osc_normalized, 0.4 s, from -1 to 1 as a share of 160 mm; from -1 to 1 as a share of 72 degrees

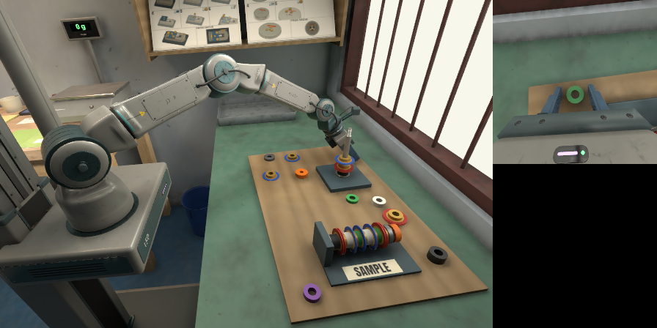R 812 289 26, 60 1 -80, 2 -100 0, 50. Base. Camera 414 -494 521, 1 84 -54, 100 -6 -7

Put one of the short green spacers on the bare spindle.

[-0.004, 0.003, -0.003, -0.002, -0.001, 0.000, 0.82, 0.000, 0.000, 0.000]
